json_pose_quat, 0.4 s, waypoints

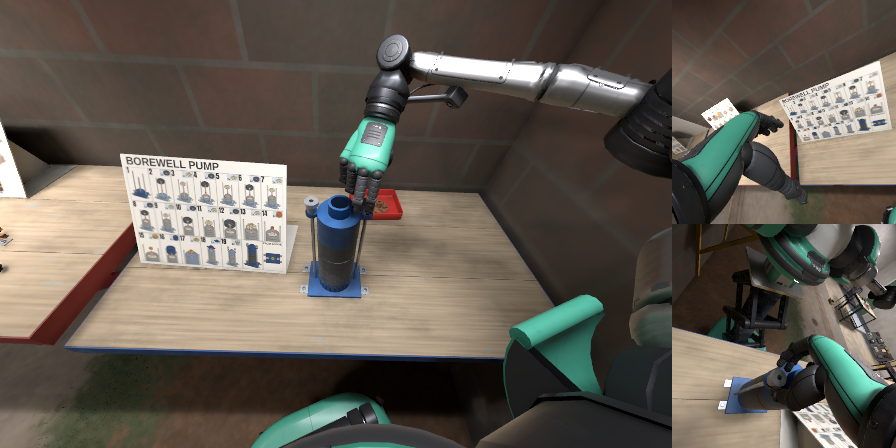R 411 -207 1037, 0 1 -100, -74 67 1, 30, tips 15 24 124, 24 70 126, 6 70 125, -10 40 66, -22 39 59. L 426 247 1210, 0 0 -100, -100 0 0, 96, tips 15 12 123, 21 -106 124, 4 -106 125, -13 -107 122, -28 -104 102. Base. Head -20 40. Camera 129 -29 1309, 64 -26 -72, -34 -94 4
{"right": {"position": [0.411, -0.207, 1.037], "rotation": [0.002, -0.406, 0.914, 0.004], "gripper": 0.030, "thumb": [0.015, 0.024, 0.124], "index": [0.024, 0.070, 0.126], "middle": [0.006, 0.070, 0.125], "ring": [-0.010, 0.040, 0.066], "little": [-0.022, 0.039, 0.059]}, "left": {"position": [0.426, 0.247, 1.210], "rotation": [0.002, -0.707, 0.707, 0.000], "gripper": 0.096, "thumb": [0.015, 0.012, 0.123], "index": [0.021, -0.106, 0.124], "middle": [0.004, -0.106, 0.125], "ring": [-0.013, -0.107, 0.122], "little": [-0.028, -0.104, 0.102]}, "base": [0.000, 0.000, 0.000], "head": [-0.349, 0.699]}

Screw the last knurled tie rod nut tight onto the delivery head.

{"right": {"position": [0.411, -0.209, 1.034], "rotation": [-0.004, -0.770, 0.638, 0.002], "thumb": [0.015, 0.024, 0.123], "index": [0.024, 0.069, 0.125], "little": [-0.021, 0.039, 0.059]}, "left": {"position": [0.425, 0.247, 1.211], "rotation": [0.000, -0.707, 0.707, 0.000]}, "base": [-0.001, 0.000, 0.000], "head": [-0.345, 0.696]}
